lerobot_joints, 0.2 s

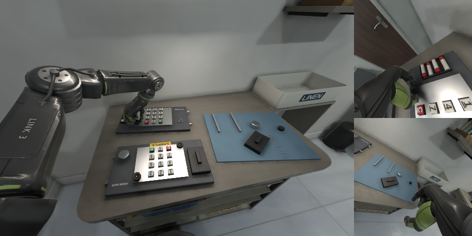R joints 133 90 -92 122 93 -94 32, 352 -385 235, -1 0 -100, 100 0 -1, 28, tips 15 17 124, 15 77 125, 6 43 74, -10 40 66, -21 39 60. L joints 106 26 -121 69 97 -108 155, 527 290 49, 0 0 -100, 49 -87 0, 20, tips 15 -29 124, 24 -64 125, 7 -64 125, -10 -43 56, -22 -42 51. Torso joints 291. Base. Head 10 41. Camera 105 14 468, 75 14 -65, 18 -98 0
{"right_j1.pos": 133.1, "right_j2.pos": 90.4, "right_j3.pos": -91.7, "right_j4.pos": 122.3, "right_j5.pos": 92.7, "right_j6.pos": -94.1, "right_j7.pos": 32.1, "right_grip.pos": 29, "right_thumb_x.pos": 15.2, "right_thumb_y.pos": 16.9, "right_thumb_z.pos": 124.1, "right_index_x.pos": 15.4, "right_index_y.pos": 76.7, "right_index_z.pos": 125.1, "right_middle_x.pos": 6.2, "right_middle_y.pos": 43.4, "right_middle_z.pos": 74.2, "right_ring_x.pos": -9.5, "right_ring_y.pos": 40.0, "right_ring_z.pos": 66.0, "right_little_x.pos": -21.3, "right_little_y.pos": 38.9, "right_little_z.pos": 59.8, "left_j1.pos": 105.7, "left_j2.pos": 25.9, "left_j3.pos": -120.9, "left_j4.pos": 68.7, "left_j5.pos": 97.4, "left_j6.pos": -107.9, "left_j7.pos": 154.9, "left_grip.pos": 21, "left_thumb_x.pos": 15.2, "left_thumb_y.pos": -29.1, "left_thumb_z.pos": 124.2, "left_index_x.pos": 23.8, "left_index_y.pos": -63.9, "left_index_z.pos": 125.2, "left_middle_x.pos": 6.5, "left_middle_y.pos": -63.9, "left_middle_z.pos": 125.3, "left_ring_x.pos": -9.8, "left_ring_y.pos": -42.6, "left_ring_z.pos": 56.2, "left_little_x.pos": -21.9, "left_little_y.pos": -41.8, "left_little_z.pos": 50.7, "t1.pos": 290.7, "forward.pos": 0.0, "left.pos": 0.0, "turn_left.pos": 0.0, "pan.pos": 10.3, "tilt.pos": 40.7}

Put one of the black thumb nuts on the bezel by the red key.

{"right_j1.pos": 133.1, "right_j2.pos": 90.4, "right_j3.pos": -91.7, "right_j4.pos": 122.3, "right_j5.pos": 92.7, "right_j6.pos": -94.1, "right_j7.pos": 32.1, "right_grip.pos": 30, "right_thumb_x.pos": 15.3, "right_thumb_y.pos": 16.8, "right_thumb_z.pos": 124.5, "right_index_x.pos": 15.4, "right_index_y.pos": 76.8, "right_index_z.pos": 125.0, "right_middle_x.pos": 6.2, "right_middle_y.pos": 43.4, "right_middle_z.pos": 74.5, "right_ring_x.pos": -9.5, "right_ring_y.pos": 40.0, "right_ring_z.pos": 66.1, "right_little_x.pos": -21.5, "right_little_y.pos": 38.9, "right_little_z.pos": 60.1, "left_j1.pos": 105.6, "left_j2.pos": 25.9, "left_j3.pos": -120.9, "left_j4.pos": 68.5, "left_j5.pos": 97.3, "left_j6.pos": -107.7, "left_j7.pos": 154.8, "left_grip.pos": 5, "left_thumb_x.pos": 15.6, "left_thumb_y.pos": -40.4, "left_thumb_z.pos": 122.0, "left_index_x.pos": 22.7, "left_index_y.pos": -58.2, "left_index_z.pos": 123.3, "left_middle_x.pos": 6.4, "left_middle_y.pos": -57.8, "left_middle_z.pos": 123.1, "left_ring_x.pos": -10.0, "left_ring_y.pos": -42.5, "left_ring_z.pos": 56.1, "left_little_x.pos": -21.2, "left_little_y.pos": -40.9, "left_little_z.pos": 51.2, "t1.pos": 290.7, "forward.pos": 0.0, "left.pos": 0.0, "turn_left.pos": 0.0, "pan.pos": 10.2, "tilt.pos": 40.7}
